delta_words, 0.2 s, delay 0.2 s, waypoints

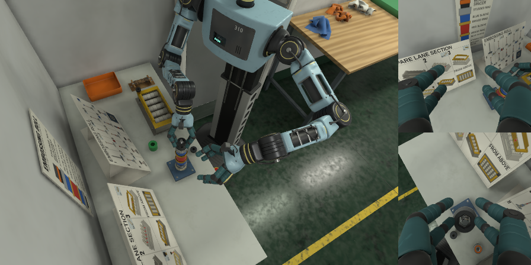R -13 859 513, -3 87 -50, -100 0 6, 33, tips 19 -25 131, 19 25 131, -19 24 132, -19 -24 131. L 62 705 332, -83 55 -6, -6 0 100, 62, tips 19 39 131, 19 -39 131, -19 -39 131, -19 39 131. Base. Camera 1893, 6 83 55, 100 -7 0

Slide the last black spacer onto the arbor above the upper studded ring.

R down 19 away 1 open 1t500500500i500500500m500481492r500520492 L right 0 tipaway 0 open 1t500500500i500500500m500500500r500500500 B500500501
